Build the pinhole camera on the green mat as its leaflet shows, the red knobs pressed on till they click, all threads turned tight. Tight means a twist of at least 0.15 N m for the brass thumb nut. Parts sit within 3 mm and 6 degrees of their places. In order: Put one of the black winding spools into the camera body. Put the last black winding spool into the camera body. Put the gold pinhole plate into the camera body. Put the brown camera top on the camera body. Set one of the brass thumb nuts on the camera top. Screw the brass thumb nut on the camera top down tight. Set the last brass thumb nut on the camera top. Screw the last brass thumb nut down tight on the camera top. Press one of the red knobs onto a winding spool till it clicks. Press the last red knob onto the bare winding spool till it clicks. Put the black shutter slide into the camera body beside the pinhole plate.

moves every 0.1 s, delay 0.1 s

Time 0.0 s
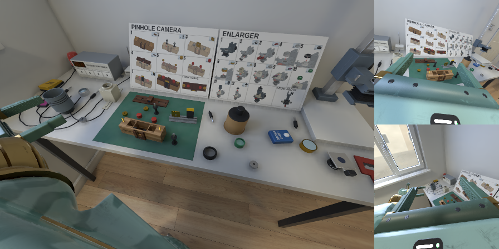C549 R515494291423508563563495577110e600547253 L416561317559507580581498441110e415598222 E532550

hold
B499502502
B498509507
L499500500 B496518513
B495526519
B493533525
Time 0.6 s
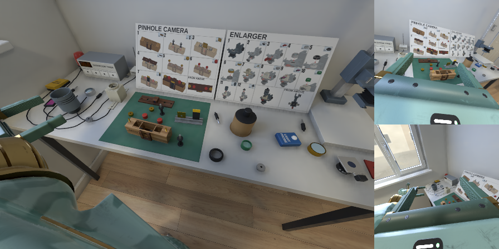C549 R515494291423507563563495577110e600547253 L416561317559507581581498441110e415598222 E532550

R499499499 B491539530
B489543533
B489546535
B489548536
B489547535
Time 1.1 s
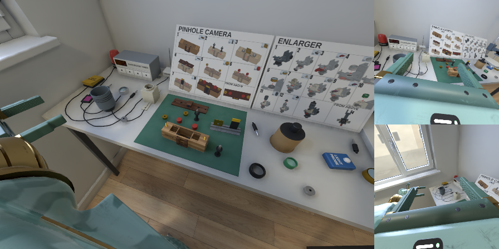C549 R515494291423508563563495577110e600547253 L417561317559507580581498441110e415598222 E532550

B489545534
B490541531
B492536527
B493528522
B495520515
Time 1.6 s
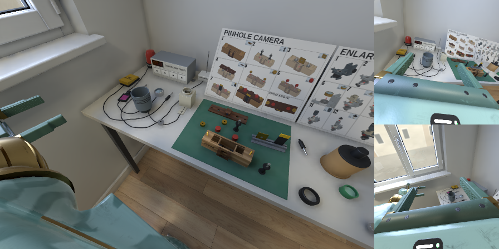C550 R515494291423508563563495577110e601547252 L417561317559507580581498441110e416598221 E532550

B497512509
hold
hold
hold
hold
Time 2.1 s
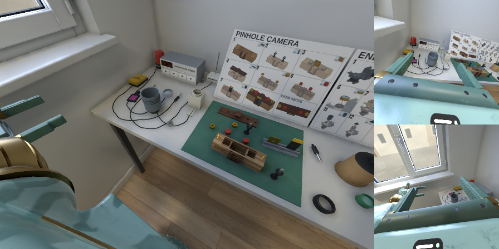C549 R515494291423507563563495577110e600547253 L416560317559507580581498441110e415598222 E532550

hold
R504505500499501499497
R510511499497503498489
R519521499493506497500
R527530499490508495488
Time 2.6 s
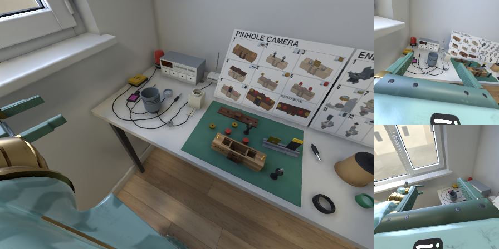C549 R519499291426513566566497575099e604548249 L417561317559507580581498441110e415598222 E532550

R534538498488509494500
R538543498487511493489
R540546498486512492500
R540546498486511492489
R541545497486511492500
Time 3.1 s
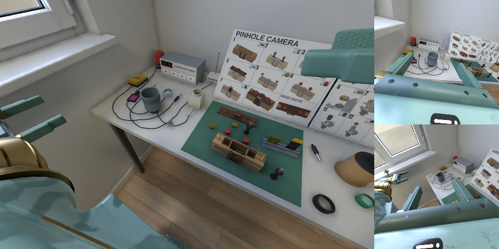C549 R539522290443537573580504560065e616553230 L416561317559507580581498441110e415598222 E532550

R541545497486512492489
R541545496485512492500e512504465
R541545496485512493496
R540545496486512493500
R541545496486512492500
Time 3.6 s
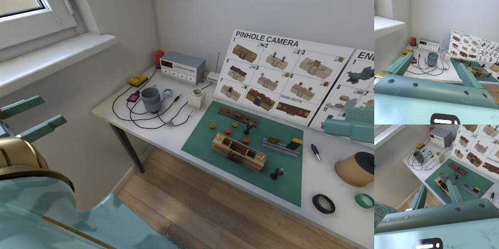C549 R561546288465563570591507540050e622556210 L417561317559507580581498441110e415598222 E532550

R541544496486511492500
R541543495486511492500
R537539495487511493500
R532533496489510494500
R522524497492507495500
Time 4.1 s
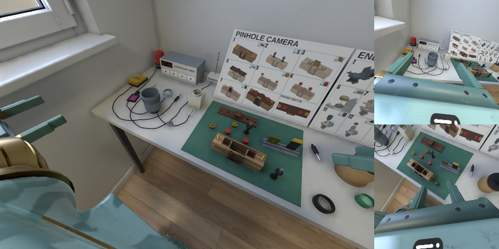C549 R582568285486581557598502521050e624555199 L417561317559507580581498441110e415598222 E532550

R514515497495504497500
R506506498
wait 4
R499499500
hold
hold
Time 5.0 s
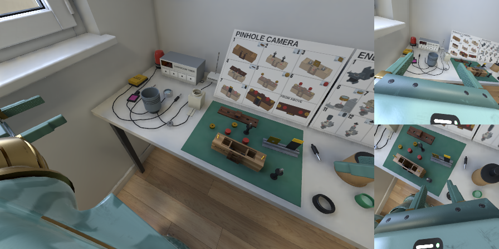C549 R585572284490584554599500517050e624555197 L417561317559507580581498441110e415598222 E532550

R500499500
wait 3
L501499502499501498500
L502498505498502495500
L503498510497503492500
L506497514496505490500
L509496518494507487500e484501518
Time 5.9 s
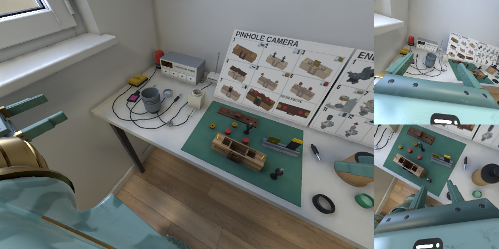C549 R585572284490584554599500517050e624555198 L418560321562505578578489438110e412599226 E532550

L512495522492509484500e481501522
L519495526490511482500e480502529
L527495529489514482500
L536495529489516484500
L546494526489518487500e491506546
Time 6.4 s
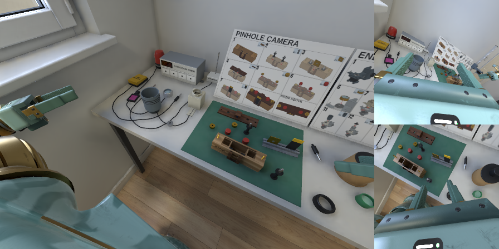C549 R585572284490584554599500517050e624555197 L429558334578496563555456429110e402600243 E532550

L556493521491519490500e498507550
L564490515495521494500e503507553
L569487507498522498500e507505556
L572484499501522501500e510502557
L573482491503522504500e513497559
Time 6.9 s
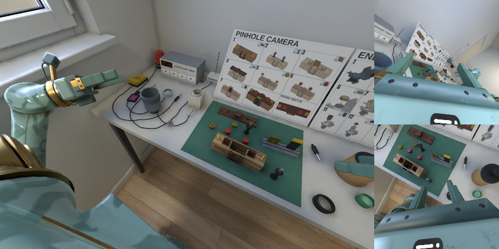C549 R585572284491584554599500517050e624555198 L461553343595492531520442421110e404603272 E532550

L571482484505522507500e514491559
L566485479506520509500e513485557
L560489475507518512500e512480555
L554494473507516514500e511475552
L547500473508514516500e509469548
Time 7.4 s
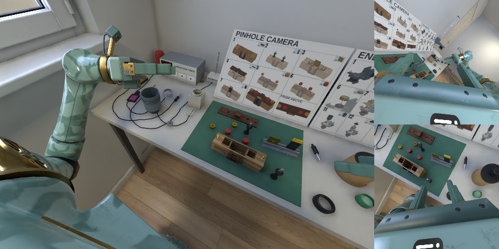C549 R585572284491584554599500517050e624555198 L497546333600507494498451413110e411594302 E532550

L539506475509511518500
L530511479510508519500
L522515484510505519500e502460533
L515518490510503520500e498458528
L507520497510500519500e496459522
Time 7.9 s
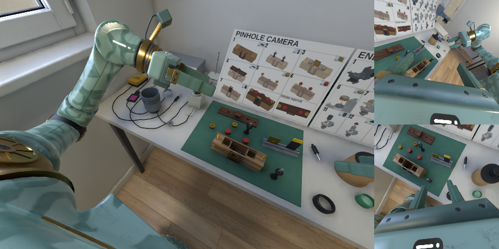C549 R585572284491584554599500517050e624555197 L515552323589542483499464407110e413574322 E532550

L501521503510497518500e494461516
L495522508509495517500e492463512
L490520513508494516500e490465508
L486518516507492515500e490468504
L484516517507491513500e489471501
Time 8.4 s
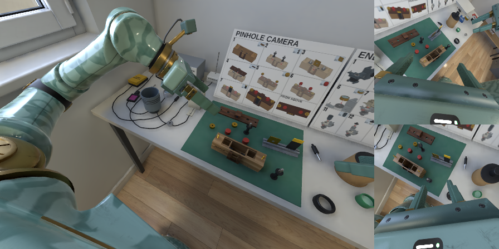C549 R585572284490584554599500517050e624555197 L513563327572570498515481403110e409555327 E532550

L482514517506491511500e490475499
L482512518505492509500e489480497
L482510517504492508500e490482496
L482508514504492507500e492485496
L484506512503493506500e492488496
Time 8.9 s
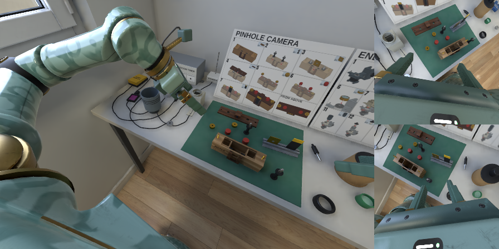C549 R585572284490584554599500517050e624555197 L504570337557581515533494406110e403544326 E532550

L487505511502494505500e494491497
L489503508502495503500e496494497
L492502505501497502500e495495497
L495501503501498501500
hold
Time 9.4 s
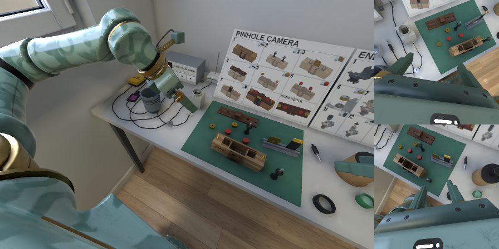C549 R585572284490584554599500517050e624555197 L498572342550584522542500409110e400541324 E532550

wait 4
L500499499
hold
L500499499
hold
hold
E493500
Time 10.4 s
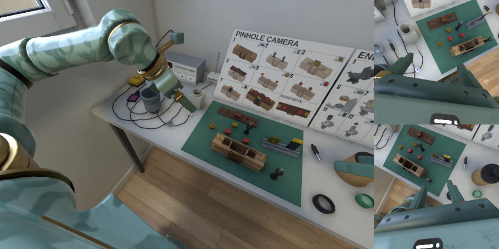C549 R585572284490584554599500517050e624555197 L498572342550584523542500409110e400541324 E532550

E470500
E439499
E411498
E400498
E410499
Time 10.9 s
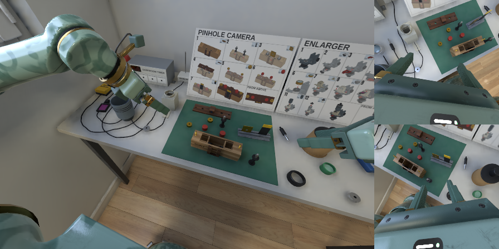C549 R565572308474584548588500547050e628555238 L464572336540584538568500427110e376541289 E514549

E439499
hold
hold
hold
hold
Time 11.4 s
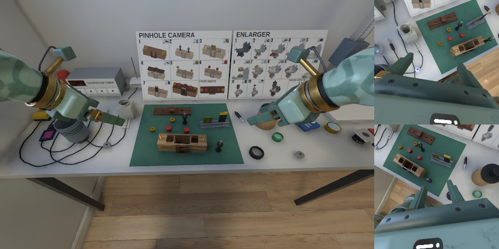C549 R547572320465584542577500564050e624555265 L442572326531584545582500443110e367541262 E502549

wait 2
R497504499500500499497
R492510499499500499500
R485519500498500498490
R480527500497501497481
R475535499497501496500
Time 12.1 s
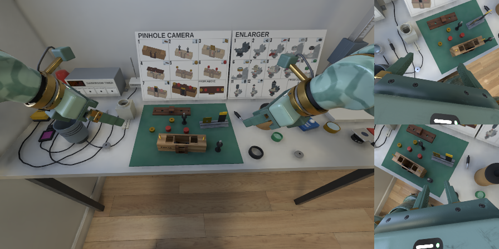C549 R542578321467585540577500564029e620558269 L442572326531584545582500443110e367541262 E502549

R472539499497500496500
R476536499497500497500
R482529500498500498500
R489521501499500499500 L500499499
R494514501
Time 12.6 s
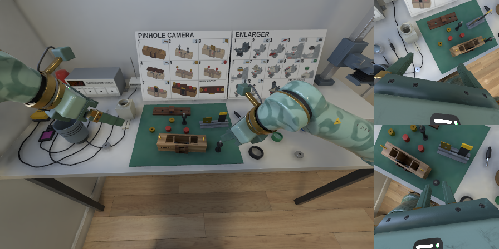C549 R531597321472589535577499564028e611566276 L442572326531584545582500443110e367541262 E502549

R498507500
R500502499500500500500
hold
hold
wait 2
R499503501
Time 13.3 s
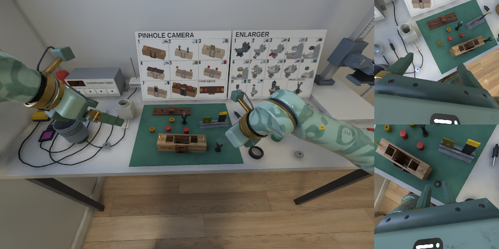C549 R530600321472589535577499564028e611568276 L442572326531584545582500443110e367541262 E502549

R498507502499500500495
R498511503
R498512503500500500496
R498511502
R498509501
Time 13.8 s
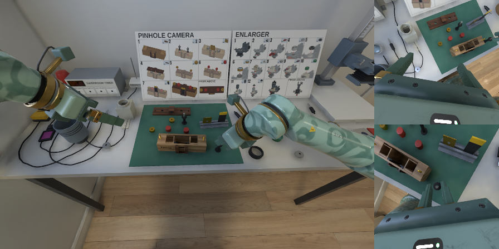C549 R529605322472590535577499564023e609570276 L442572326531584545582500443110e367541262 E502549

R499505501
R500501500
hold
R500500499500500500478
hold
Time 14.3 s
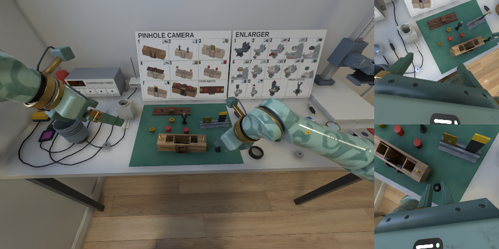C549 R528607323472590535577499564011e609571275 L442572326531584545582500443110e367541262 E502549

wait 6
R501500500
hold
hold
hold
R501494500
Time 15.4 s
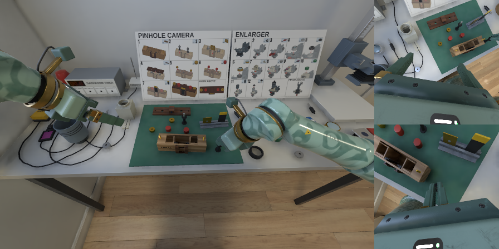C549 R529607323472590534577499564007e609571275 L442572326531584545582500443110e367541262 E502549

R501487499
R500478499
R499473500
R498470500
R496470500500499500500
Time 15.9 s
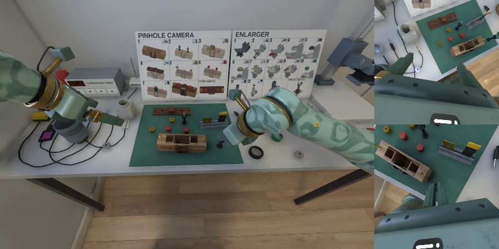C549 R529597323472590535577499564007e609565279 L442572326531584545582500443110e367541262 E502549

R487474501500493500500
R475480504500486500500
R463489506500479500500
R456497507500475500500e468502521
R462505505501478500500
